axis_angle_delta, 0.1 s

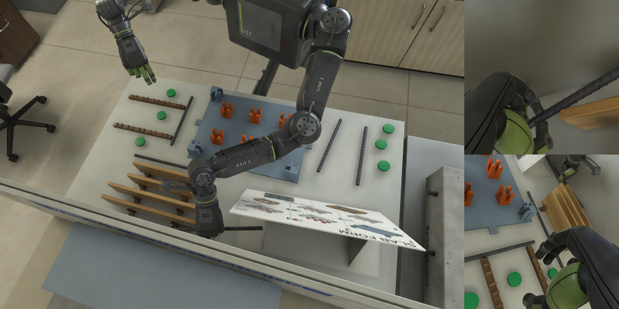R 403 -253 193, 0 0 -100, 50 87 0, 49, tips 15 15 124, 23 79 125, 7 78 125, -10 40 66, -21 39 59. L 688 212 54, -1 2 -100, -79 -62 0, 0, tips 17 -36 105, 19 -57 108, 6 -45 63, -10 -42 56, -22 -42 51. Base. Camera 740 435 916, -31 -33 -89, -59 80 -9

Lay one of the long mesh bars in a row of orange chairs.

right position: 0.0 0.0 0.0; gripper: 4.9; thumb: 0.0 0.0 0.0; index: 0.0 0.1 0.0; middle: 0.0 0.0 0.0; ring: 0.0 0.0 -0.1; little: 0.0 0.0 0.0
left position: 0.0 0.0 0.3; gripper: 0.0; thumb: 0.2 -1.8 -1.1; index: 0.4 1.9 -1.4; middle: 0.0 0.1 0.1; ring: 0.0 0.0 0.0; little: 0.1 0.1 0.1
